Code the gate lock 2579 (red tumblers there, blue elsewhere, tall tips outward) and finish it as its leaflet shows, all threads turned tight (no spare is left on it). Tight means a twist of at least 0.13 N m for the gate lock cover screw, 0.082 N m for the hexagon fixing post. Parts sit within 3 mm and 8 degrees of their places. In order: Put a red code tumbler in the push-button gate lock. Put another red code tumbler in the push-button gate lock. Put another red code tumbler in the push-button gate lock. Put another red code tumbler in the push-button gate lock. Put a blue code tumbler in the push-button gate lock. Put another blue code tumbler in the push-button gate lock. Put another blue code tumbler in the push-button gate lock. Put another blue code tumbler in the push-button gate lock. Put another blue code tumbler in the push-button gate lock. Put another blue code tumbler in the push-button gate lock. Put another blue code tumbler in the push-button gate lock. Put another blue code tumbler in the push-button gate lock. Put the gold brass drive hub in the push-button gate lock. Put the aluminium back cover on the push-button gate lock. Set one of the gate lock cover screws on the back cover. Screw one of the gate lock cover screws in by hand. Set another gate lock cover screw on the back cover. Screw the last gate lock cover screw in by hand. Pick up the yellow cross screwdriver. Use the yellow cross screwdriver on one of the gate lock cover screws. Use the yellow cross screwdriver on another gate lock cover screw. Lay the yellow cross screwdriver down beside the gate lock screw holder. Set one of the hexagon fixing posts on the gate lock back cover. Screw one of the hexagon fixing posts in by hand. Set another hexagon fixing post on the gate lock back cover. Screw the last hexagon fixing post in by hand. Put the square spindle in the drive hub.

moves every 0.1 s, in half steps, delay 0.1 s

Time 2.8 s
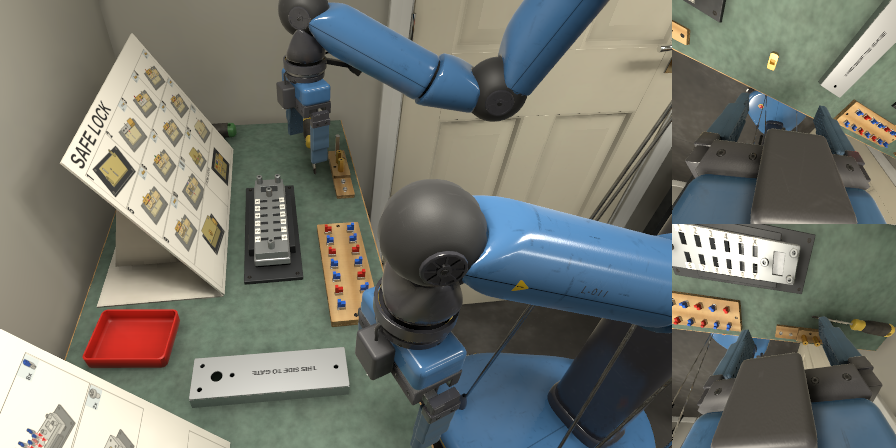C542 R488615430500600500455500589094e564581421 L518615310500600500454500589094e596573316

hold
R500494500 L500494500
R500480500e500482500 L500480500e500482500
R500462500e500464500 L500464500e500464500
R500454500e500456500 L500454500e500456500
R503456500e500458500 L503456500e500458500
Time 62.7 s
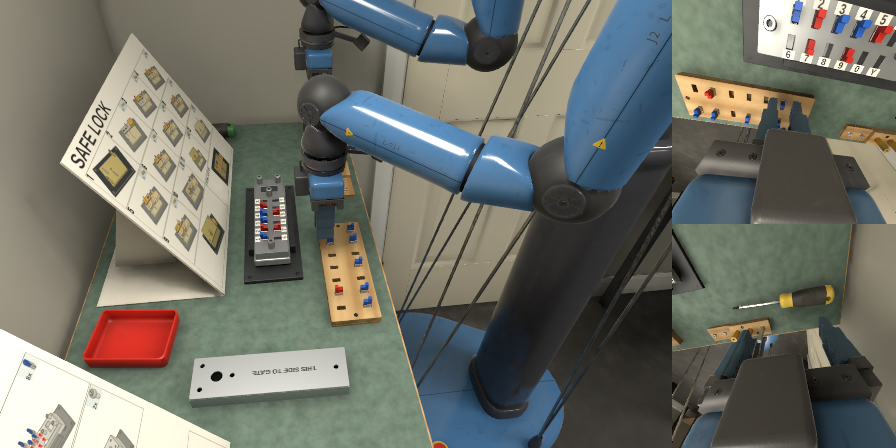C542 R492619475500600500486500599094e567575454 L497634393500600500486500599020e566575353

L503524500
L501526499
L500520500
L500512500
hold
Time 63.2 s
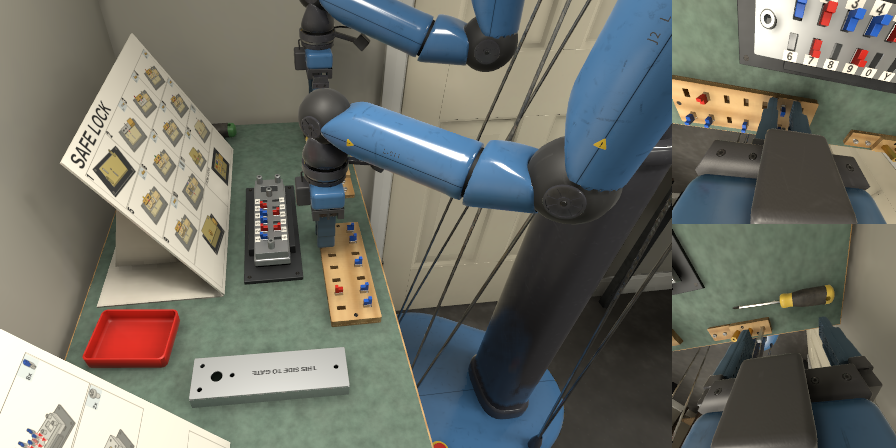C542 R492619475500600500486500599094e567575454 L498639393500600500486500599020e566575353

hold
L500498500500500500480
hold
hold
hold
hold
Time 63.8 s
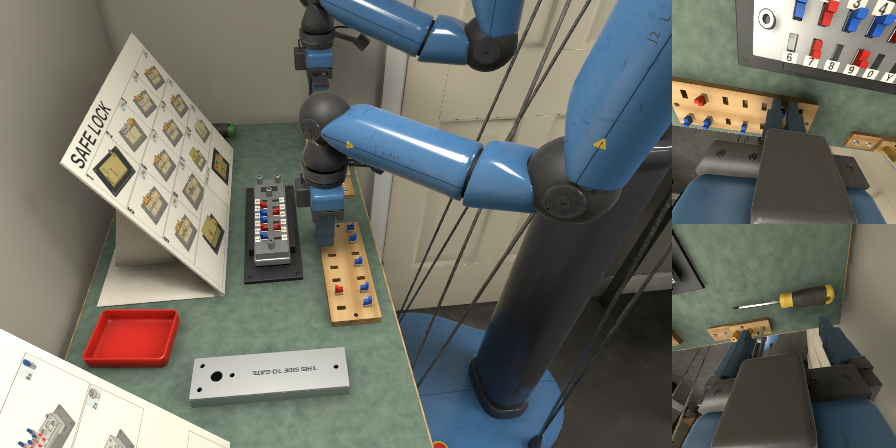C542 R492619475500600500486500599094e567575454 L498639393500600500486500599005e566575353

hold
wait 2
L500478500
L500456500
L494438503
L483432511
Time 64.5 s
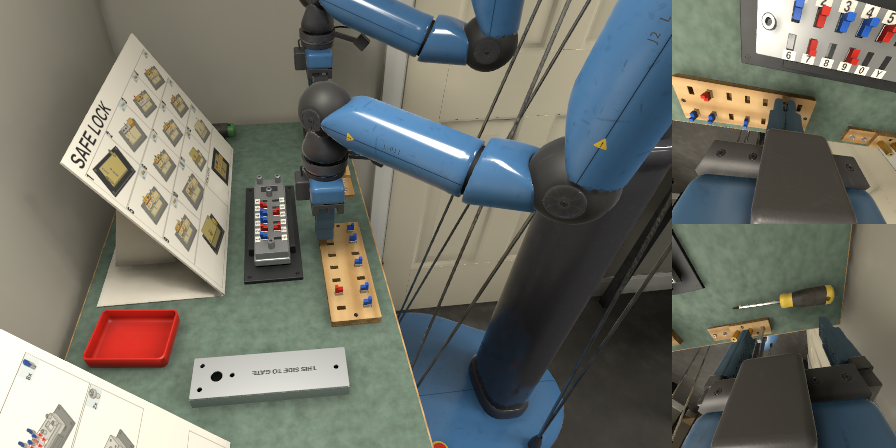C542 R492619475500600500486500599094e567575454 L497633393500600500486500599005e566575353

L458452528
L432480542
L419494549
L421498551
L429498545
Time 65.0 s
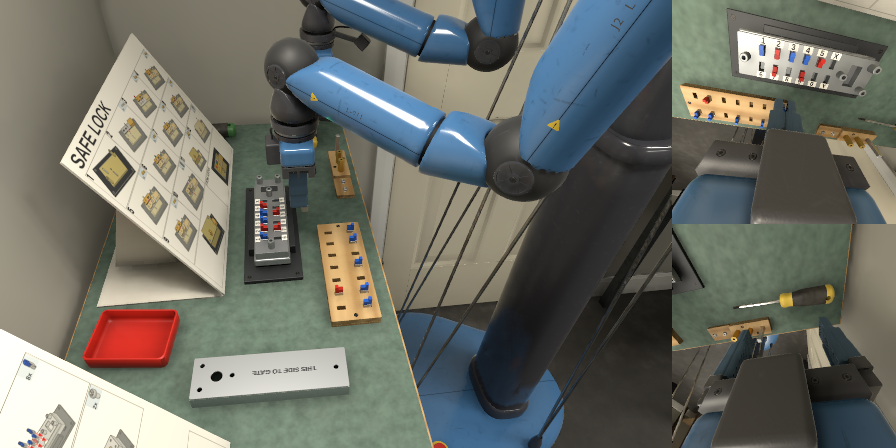C542 R492619475500600500486500599094e567575454 L482624403501600500486500599005e548571364

L439498538
L453498530
L467498521
L479498513
L487498507
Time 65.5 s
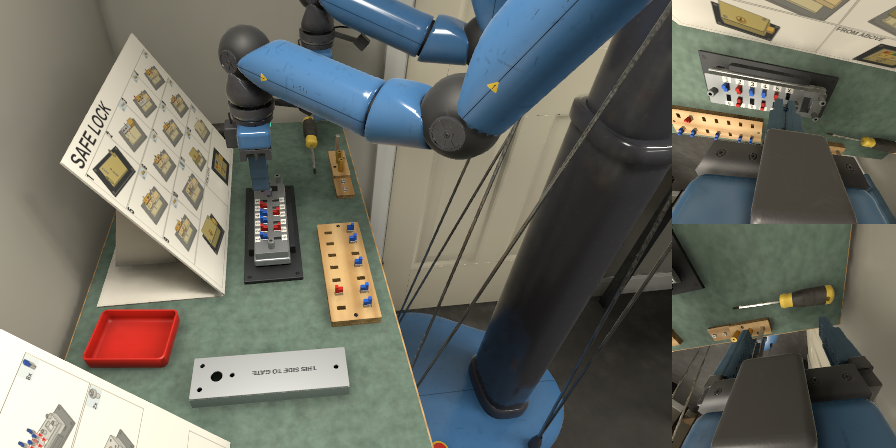C542 R492619475500600500486500599094e567575453 L468624412500600500486500599005e536565371

hold
L500500500
hold
hold
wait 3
L500514500
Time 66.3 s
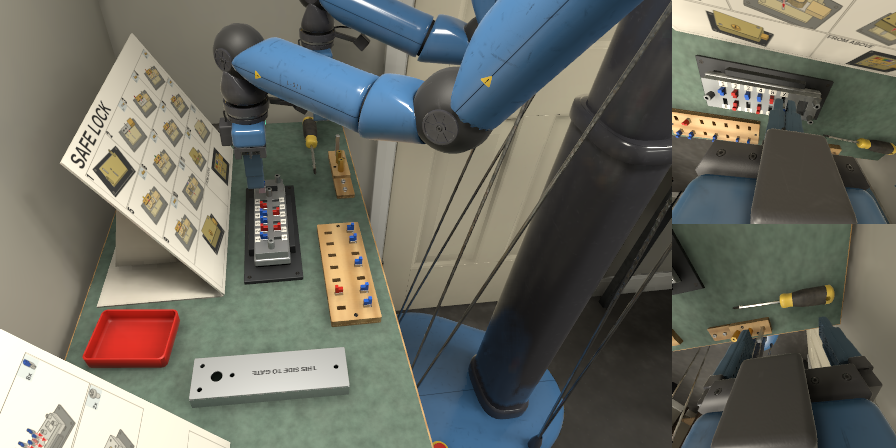C542 R492619475500600500486500599094e567575454 L467624412500600500486500599005e535565371

L501528501
L501526501
L500520500
L500522500
L500522500
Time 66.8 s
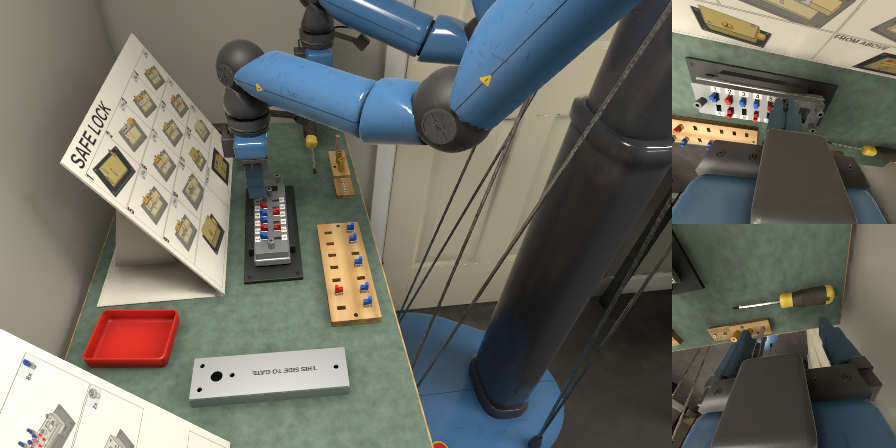C542 R492619475500600500486500599094e567575454 L467631412500600500486500599005e535565372

L500514500
hold
hold
L500502500500500500510
L500502500500500500506
hold
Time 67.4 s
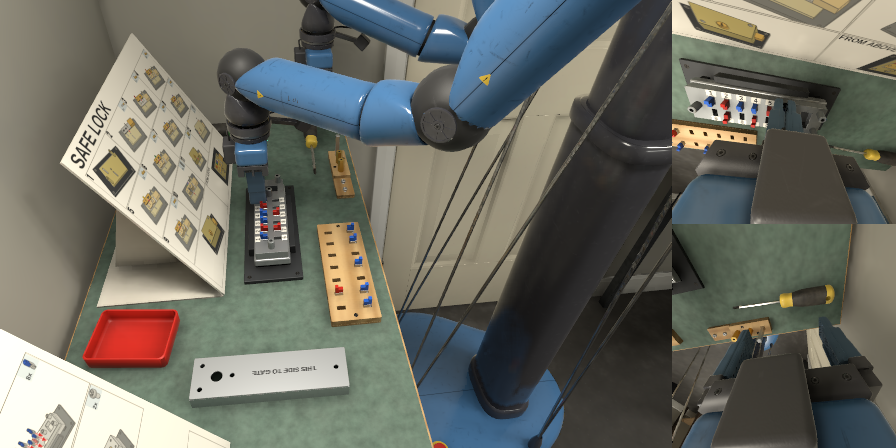C542 R492619475500600500486500599094e567575453 L467633413500600500486500599005e535565372

hold
hold
hold
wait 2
L500474500
L504454496500500500509
